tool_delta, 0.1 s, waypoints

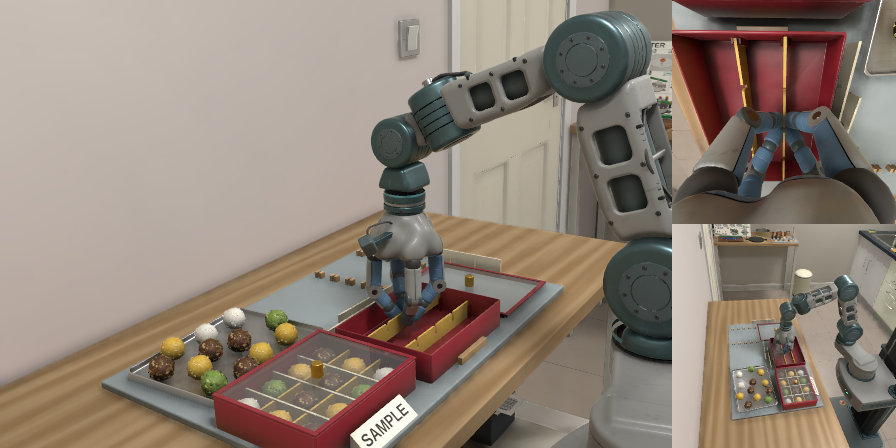R 82 468 1021, -1 100 0, -15 0 99, 4, tips 0 -11 157, 12 0 157, 0 12 157, -12 0 156. Base. Camera 520, -1 30 95, 100 5 0

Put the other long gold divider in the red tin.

R500501513500501500496t500512494i482500490m500484491r515500491 B500500500
